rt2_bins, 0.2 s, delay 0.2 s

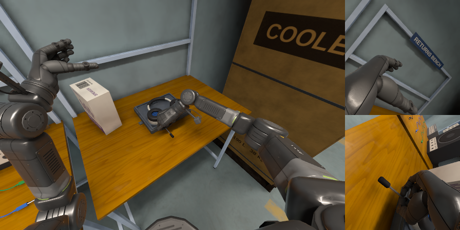R 528 -76 41, 29 15 -94, -34 94 4, 0, tips 17 37 106, 20 53 108, 7 44 67, -10 41 60, -21 40 54. L 514 150 436, 66 -75 -1, -72 -62 -31, 96, tips 15 12 123, 21 -106 124, 4 -106 125, -13 -107 122, -28 -104 102. Base. Camera 79 -18 576, 70 -16 -70, -22 -98 0

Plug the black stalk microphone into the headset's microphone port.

0 128 129 128 128 128 128 255 128 128 128 128 128 128 128 128 128 128 128 128 128 128 128 128 128 128 128 128 128 0 128 128 128 128 128 128 128 128 128 128 128 128 128 128 128 128 128 128
